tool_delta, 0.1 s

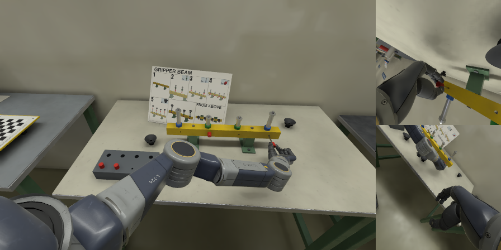R 504 433 113, 0 100 0, -28 0 96, 52, tips 15 13 125, 24 80 126, 6 80 125, -10 40 66, -21 39 60. L 348 537 517, 6 0 100, -76 -64 5, 8, tips 14 -35 124, 24 -55 126, 6 -61 125, -11 -43 56, -22 -42 51. Base. Head 24 39. Camera 626, 0 63 78, 100 0 0

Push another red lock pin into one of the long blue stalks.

R500500500500500500499t500500500i500499500m500500500r500500500l500500500 L500501503500500500492t504483494i498510496m500508496r500500500l500500500
